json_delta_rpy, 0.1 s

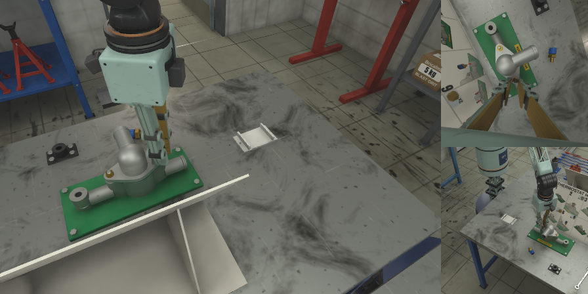R 836 -531 97, 0 0 -100, -55 -84 0, 20. Camera 923 -121 538, -33 -60 -73, -88 47 2

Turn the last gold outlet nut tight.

{"arm": {"position": {"x": -0.4, "y": -1.7, "z": 0.0}, "rotation": {"roll": 0.0, "pitch": 0.0, "yaw": 8.6}}}
